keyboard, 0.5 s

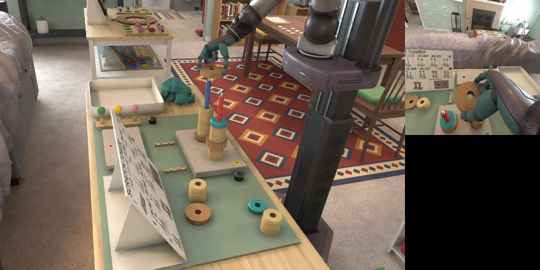R 63 413 1141, -7 88 -46, -99 0 13, 50, tips 15 2 124, 15 90 125, 7 45 62, -10 43 56, -22 42 51. Base. Camera 773, 4 51 86, 100 -8 0

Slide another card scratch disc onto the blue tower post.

> a1 f25 w48 e4 x15 thumb 1 1 0
